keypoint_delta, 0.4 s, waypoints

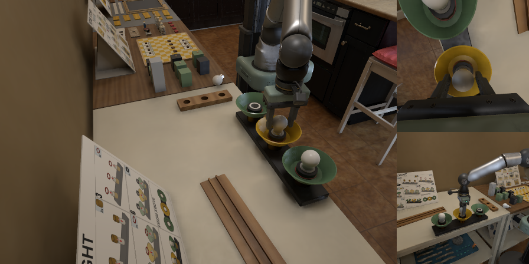R 224 490 599, 0 100 0, -99 0 -11, 54. Base. Camera 1424, -2 65 76, 100 3 0

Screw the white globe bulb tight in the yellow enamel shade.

R500500500472500550529500449 B500500500
